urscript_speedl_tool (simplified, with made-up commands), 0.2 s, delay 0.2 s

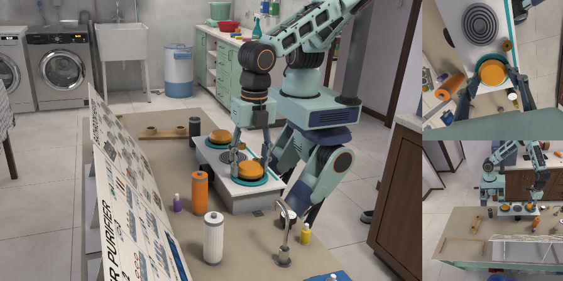R 107 439 818, 0 100 0, 95 0 32, 70. Base. Camera 1361, 1 41 91, 100 -2 0

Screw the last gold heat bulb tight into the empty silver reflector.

speedl(in_tool([0.000, 0.000, 0.000, 0.00, 0.00, 0.07]), a=5)
rq_move(133)
set_base([0.000, 0.000, 0.00])
